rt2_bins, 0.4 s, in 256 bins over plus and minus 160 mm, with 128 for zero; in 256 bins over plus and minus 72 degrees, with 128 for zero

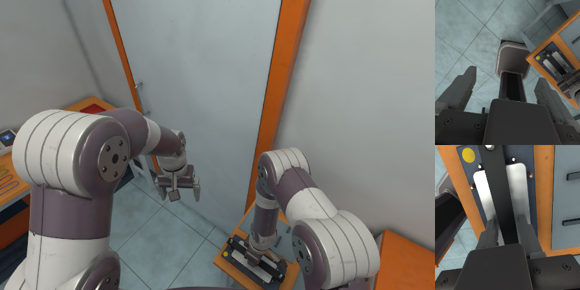R 311 -117 56, -1 0 -100, 84 -55 0, 34. L 391 138 326, 0 0 -100, 0 -100 0, 94. Base. Camera 25 4 902, 72 4 -69, 5 -100 0

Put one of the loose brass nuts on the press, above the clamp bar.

0 137 111 155 128 128 127 129 128 128 128 128 128 128 0 128 128 128
